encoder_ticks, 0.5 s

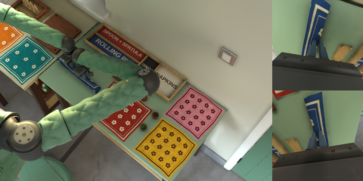R joints 89 38 -119 113 76 -64 5, 649 -118 59, 0 0 -100, -96 26 0, 11. L joints 86 24 -115 101 80 -64 -25, 697 -6 42, 0 0 -100, 97 -26 0, 11. Torso joints 736. Base. Camera -161 -813 1809, 43 19 -88, 42 -91 0
3065,2475,696,3338,2917,1324,2100,11,3029,2321,738,3202,2959,1314,1768,11,736,0,0,2048

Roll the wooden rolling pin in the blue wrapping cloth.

3054,2468,684,3342,2896,1336,2120,11,3028,2321,737,3202,2957,1315,1769,11,735,0,0,2048
